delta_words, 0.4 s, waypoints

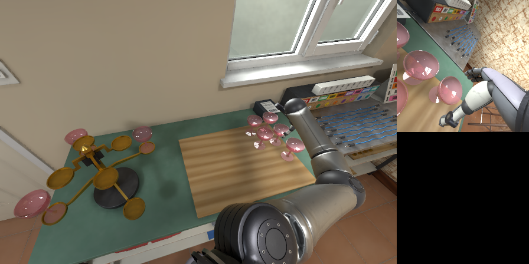R 438 525 484, -2 100 0, 98 2 18, 81, tips 13 -17 99, 18 96 100, 3 97 101, -11 97 98. Base. Head -50 46. Camera 696, 0 72 69, 100 0 0

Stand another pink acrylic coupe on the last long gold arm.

R right 32 down 20 away 4 cw 9 tipright 1t500500500i500499499m500500500r500500500 B500500500 E501500
